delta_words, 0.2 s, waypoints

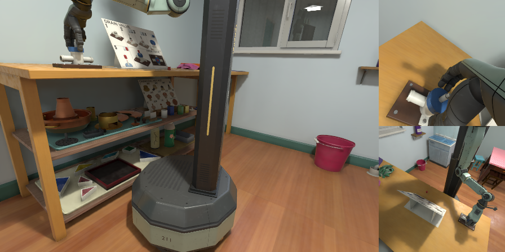R -494 -50 868, 0 100 0, -73 0 69, 66, tips 18 14 149, 31 99 150, 9 99 150, -14 50 76. Base. Camera 836, 2 31 95, 100 -5 0

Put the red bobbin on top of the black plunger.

R up 5 ccw 1 close 6t502505500i500497500m499496500r500498504 B500500500
